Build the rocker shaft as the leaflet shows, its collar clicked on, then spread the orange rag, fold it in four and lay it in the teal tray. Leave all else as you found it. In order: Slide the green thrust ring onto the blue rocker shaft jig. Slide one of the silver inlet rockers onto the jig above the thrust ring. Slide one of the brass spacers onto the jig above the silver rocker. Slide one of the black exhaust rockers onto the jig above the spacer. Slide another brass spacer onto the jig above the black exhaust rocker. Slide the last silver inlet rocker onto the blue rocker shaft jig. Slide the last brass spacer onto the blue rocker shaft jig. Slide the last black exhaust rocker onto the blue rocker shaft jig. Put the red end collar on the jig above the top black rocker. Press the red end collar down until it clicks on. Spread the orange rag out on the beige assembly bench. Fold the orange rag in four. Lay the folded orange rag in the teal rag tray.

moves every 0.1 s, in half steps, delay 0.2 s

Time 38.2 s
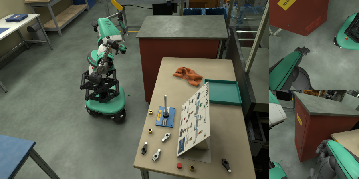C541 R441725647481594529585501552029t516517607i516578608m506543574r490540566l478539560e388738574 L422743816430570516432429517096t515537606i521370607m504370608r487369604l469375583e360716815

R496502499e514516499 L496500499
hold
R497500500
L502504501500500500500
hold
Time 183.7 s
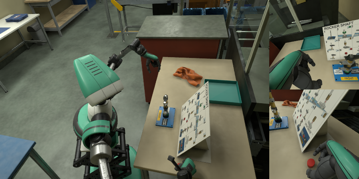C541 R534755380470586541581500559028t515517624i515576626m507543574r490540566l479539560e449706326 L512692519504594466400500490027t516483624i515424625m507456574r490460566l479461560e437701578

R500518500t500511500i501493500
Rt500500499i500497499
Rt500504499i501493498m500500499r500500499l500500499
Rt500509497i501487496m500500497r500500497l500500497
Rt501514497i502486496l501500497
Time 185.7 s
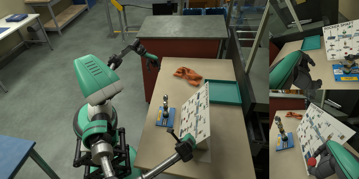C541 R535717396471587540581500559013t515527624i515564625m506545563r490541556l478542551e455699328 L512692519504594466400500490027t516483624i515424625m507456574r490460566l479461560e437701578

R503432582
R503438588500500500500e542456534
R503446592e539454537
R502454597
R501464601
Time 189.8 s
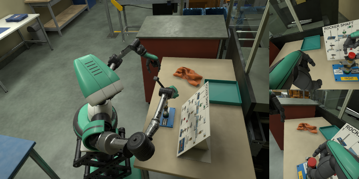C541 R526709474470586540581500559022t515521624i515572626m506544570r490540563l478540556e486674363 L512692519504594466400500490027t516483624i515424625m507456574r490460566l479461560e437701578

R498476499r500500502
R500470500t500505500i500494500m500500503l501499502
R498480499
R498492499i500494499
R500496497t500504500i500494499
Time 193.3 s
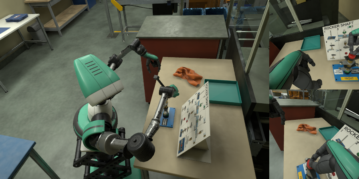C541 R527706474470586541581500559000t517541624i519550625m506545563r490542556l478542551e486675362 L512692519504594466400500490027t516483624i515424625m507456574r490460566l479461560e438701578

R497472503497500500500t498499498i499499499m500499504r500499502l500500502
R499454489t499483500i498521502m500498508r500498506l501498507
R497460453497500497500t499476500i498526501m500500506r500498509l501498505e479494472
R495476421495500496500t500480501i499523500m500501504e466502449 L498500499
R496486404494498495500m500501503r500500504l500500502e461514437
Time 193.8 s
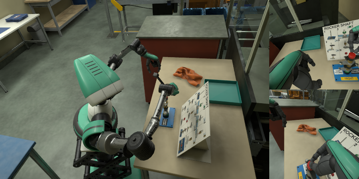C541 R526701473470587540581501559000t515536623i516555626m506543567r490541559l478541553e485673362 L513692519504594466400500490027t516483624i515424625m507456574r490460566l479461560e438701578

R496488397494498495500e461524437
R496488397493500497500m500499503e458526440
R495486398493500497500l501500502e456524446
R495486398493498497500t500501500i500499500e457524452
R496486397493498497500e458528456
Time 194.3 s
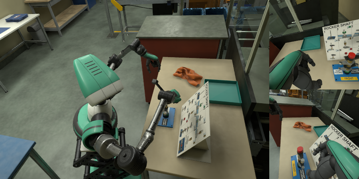C541 R526696449474590536581500558030t515516624i515578626m506544573r490540566l478540558e475677347 L512692519504594466400500490027t516483624i515424625m507456574r490460566l479461560e437701578

R496486397493500497500e459526462
R495486398493500497500e459528464
R497488399493498497500e463526470
R497492405493498497500e466524475
R498494423e471516482
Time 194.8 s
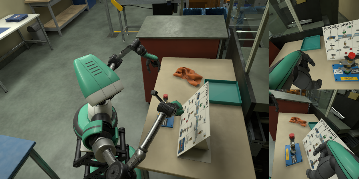C541 R524693422478593531581500558028t515517624i515577626m506543574r490540566l479540559e464684335 L512692519504594466400500490027t516483624i515424625m507456574r490460566l479461560e437701578

R497498446496500499500e482514488
R500498474
R501500493
hold
hold
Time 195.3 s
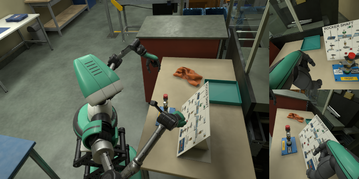C541 R524692404480594527581500559028t515517624i515577626m506543574r490540566l479540559e457689331 L512692519504594466400501490027t516483624i515424625m507456574r490460566l479461560e437701578

hold
Rt500495501i501506501m500500508
Rt500485501i503517501m499508528
Rt500477500i505523499m499535545
Rt500477498i506520498m501557539
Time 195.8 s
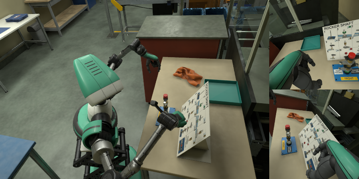C541 R524692404480594527581501559034t515514625i516581627m506543580r490540566l479540559e457689331 L512692519504594466400500490027t516483624i515424625m507456574r490460566l479461560e437701578

Rm501545520
Ri503505498m501526502
Ri502502499m500512499
hold
Ri500501500m500504500 Lt499500500i500499500
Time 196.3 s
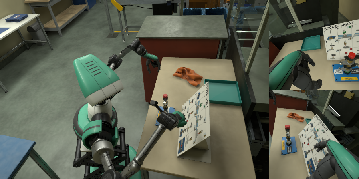C541 R524692404480594527581501559096t515488623i523605624m506601625r490540566l479540559e457689331 L512692519504594466400500490027t516483624i515424625m507456574r490460566l479461560e437701578

Lt499505501i501493501m499500508
Lt499515501i504483501m498492528
Lt500523499i505479500m499465545
Lt500523498i506482499m500443539
Li505489498m502450519
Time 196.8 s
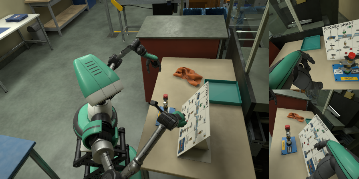C541 R524692404480594527581501559096t515488623i524606624m506606625r490540566l479540559e457689331 L512692519504594466400500490046t515493625i518411627m505453596r490460566l479461560e437701578

Li503494499m502472503
Li501497499m501489499
hold
R500498500t500508501i500492501m500496500 L500498500t500492502i500505501m500504500
R500496500t500514501i500486501m500490500 L500496500t500486501i500511501m500511500
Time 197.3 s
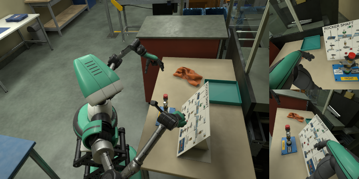C541 R524692404480594527581501559096t515488623i524606624m506606625r490540566l479540559e457689331 L512692519504594466400500490096t515512623i524395624m506394625r490460566l479461560e437701578

R500494500t500515501i500485501m500488500 L500494500t500485501i500512501m500512500
Rt500513500i500487500m500488500 Lt500490500i500511500m500512500
Rt500513500i500487500m500488500 Lt500490500i500510500m500512500
Rt500513500i500488500m500488500 Lt500488500i500510500m500512500
Rt500506500i500495500m500488500 Lt500489500i500510500m500512500
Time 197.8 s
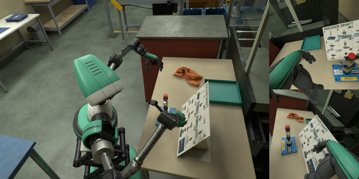C541 R524691404480594527581501559067t515507624i523586625m506591625r490540566l479540559e458688331 L513691519504594466400500490070t515495625i523411626m506410625r490460566l479461560e438701577

Rt500503500i500496500m500495500 Lt500499500i500500499m500501500
Rt500502500i500498500m500495500 Li500500499m500501500
Ri500498500m500499500 Lt500498500i500504500m500503500
R498500499t500499500 Lt501493499i500505500m500505499r500500499l500500499
Rt500502500i500499500m500499500 Lt500500499i500501500m500501500r499500500
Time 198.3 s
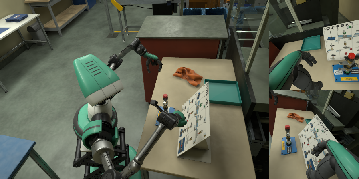C541 R524691404480594527581501559046t515516624i523576625m506578625r490540566l479540559e458688331 L513691519504594466400500490053t515487625i523418625m506420625r490460566l479461560e438701577

Rt500501500i501500500 Lt500499500i500501500m500501500r500500501l501500500
Rt500501500 Lt500493500i500504500m500504500r500500499l501500499
Ri500501500 Lt500500501i501500500m500500501r501500500l500500501
R497494500 L497494500t500501500i501500500m500499500
R497482500e504496501 L496482499i500499500r500500501l500500501e505492497
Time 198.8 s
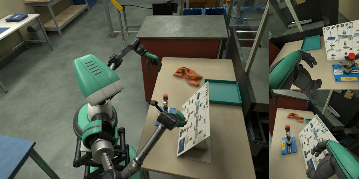C541 R524691404480594527581501559044t515517624i524576625m506577625r490540566l479540559e457689331 L513691519504594466400500490040t515480624i523424625m506425625r490460565l479461559e438701577

R497468500500500497500e506486502 L496468499e507482495
R496458499e505476504 L496456499501500498500e503470493
R496450499e506468505 L497450500e506464492
R498448499e507464508 L498448499e508462491
R500456500e505466507 L500456500500500500500e503464493
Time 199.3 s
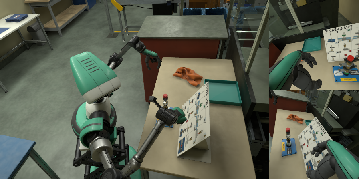C541 R523684404481595527581500559044t515517624i524577625m506577625r490540566l479540559e459686332 L512683519504594467400501490044t515482624i524423625m506423625r490460566l479461560e439697576

R500464500e502468504 L502464501e499466494
R500462500e502468504 L502462501e499466494
R500462500e499466504 L500462500e498464493
R500458500e501462506 L498456499e498460493
R500456500e501460506 L498456499e497458495
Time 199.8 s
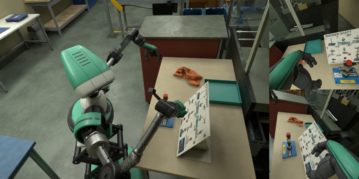C541 R523672404481594527581500559044t515517624i524577625m506577625r490540566l479540559e460677333 L512672519505594467400501490044t515482624i524423625m506423625r490460566l479461560e440688575

R500460500e501464506 L500460500e497462495
R502460501e502464507 L503460500e499462494
R502462501e502466507 L503462500e499464494
R500464500e503468505 L502464501e499466494
R500460500e505468507 L500460500e501464493
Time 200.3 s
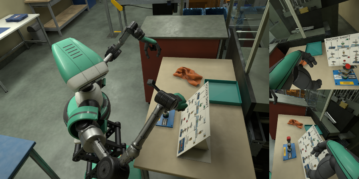C541 R523661404481594527581500559044t515517624i524577625m506577625r490540566l479540559e460667335 L512661519505594467400501490044t515482624i524423625m506423625r490460566l479461560e440677573

R502456501e507464508 L500454500e503460493
R502462501e507470508 L502462501e502464494
R503470500499500502500e507478508 L503470500e502472494
R503474500e505480507 L503474500499500502500e499474494
R503480500e503486505 L503480500e498478496
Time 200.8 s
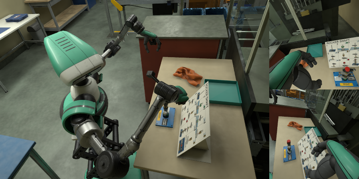C541 R524651404481594527581500559044t515517624i524577625m506577625r490540566l479540559e461659337 L512651519504594467400501490044t515482624i524423625m506423625r490460566l479461560e440667571

Re506502505 L500494500e500494497
hold
R500500500
hold
hold
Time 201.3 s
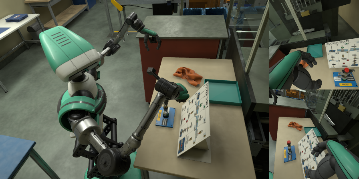C541 R524648404480594526581500559044t515517624i524577625m506577625r490540566l479540559e462657338 L512648519504594466400501490044t515482624i524423625m506423625r490460566l479461560e440664570

hold
B501503499
B503509497
B505517494
B507524492
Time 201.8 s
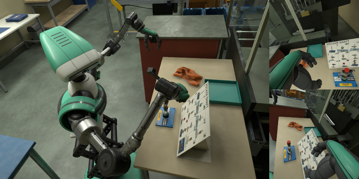C541 R524648404480594527581500559044t515517624i524577625m506577625r490540566l479540559e463657338 L513648519504594466400501490044t515482624i524423625m506423625r490460566l479461560e440664571

B509530489
R501498508500500500500 B511536487
B512543485
B514548484
R499498504 B516553482
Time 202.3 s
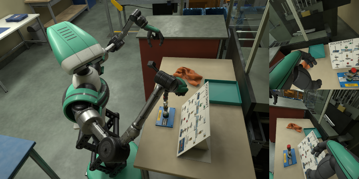C541 R526648416481594528583500555044t515517624i524577625m506577625r490540566l479540559e462657350 L518648531503594466400501494044t515482624i524423625m506423625r490460566l479461560e447664583

B518557480
B519562479
B520565478
B521568477
B522569476
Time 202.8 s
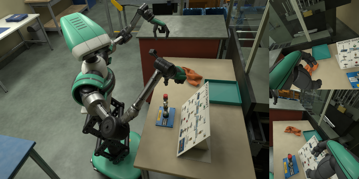C541 R529648438483594529587500549044t515517624i524577625m506577625r490540566l479540559e461657376 L530648553500594466400501501044t515482624i524423625m506423625r490460566l479461560e462664609

B522571475
B522571475
B522571476
B522570476
B521569476
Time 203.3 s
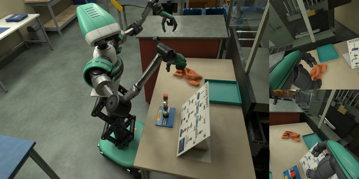C541 R536648465486594530591500541044t515517624i524577625m506577625r490540566l479540559e463657409 L548648580497594466401501510044t515482624i524423625m506423625r490460566l479461560e485664641

B520567477
B520564478
B519560479
B517556481
B515551483
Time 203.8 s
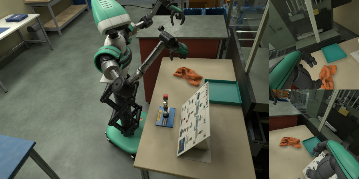C541 R545648490489594531594500534044t515517624i524577625m506577625r490540566l479540559e467657441 L566648603494594466402501519044t515482624i524423625m506423625r490460566l479461560e509664670

B514546484
B512540486
B510534488
B508528491
B506521493
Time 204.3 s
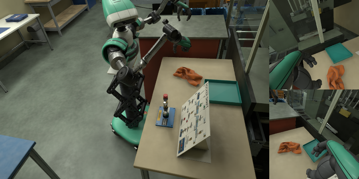C541 R553648507490594532596500528044t515517624i524577625m506577625r490540566l479540559e472657464 L581648619492594467403500524044t515482624i524423625m506423625r490460566l479461560e529664690

B504514495
B502507498
hold
hold
hold
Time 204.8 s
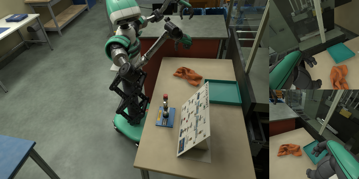C541 R556648513491594532597500526044t515517624i524577625m506577625r490540566l479540559e474657472 L586648624491594467403500526044t515482624i524423625m506423625r490460566l479461560e536664697

hold
hold
hold
R503508500500498500500
R509524502497492500500e500502500
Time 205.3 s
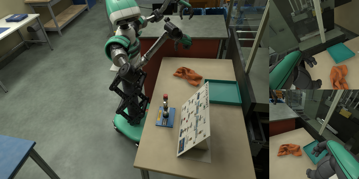C541 R556648513491594532597500526044t515517624i524577625m506577625r490540566l479540559e475657472 L585648624492594467403501526044t515482624i524423625m506423625r490460566l479461560e536664697

R517548504496484499500e500502500
R525568505494478498500e494500498
R527592504494474498500e494504498
R527610501494470498500e494506498
R524624496495468496500e490502497
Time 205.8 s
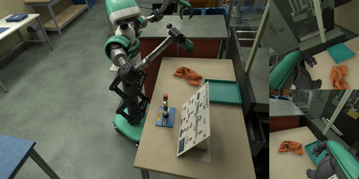C541 R560660513488595527592501538044t515517624i524577625m506577625r490540566l479540559e474657472 L585648624492594467403501526044t515482624i524423625m506423625r490460566l479461560e536664698

R516636490494470495500e490506497
R507642485495474493500e485510496
R498640480495478493500e485510496
R490632477495480493500e485508496
R486616476495484493500e490506497
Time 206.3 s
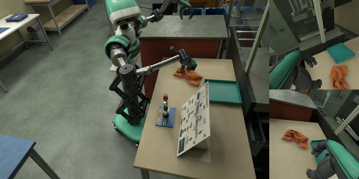C541 R564694511485597519579501561044t515517624i524577625m506577625r490540566l479540559e472659472 L585648624492594467403501526044t515482624i524423625m506423625r490460566l479461560e536664697

R483594476495488493500e490506497
R484570482495492496500e491504498
R487546487497496497500e491502498
R494520495498498499500
hold
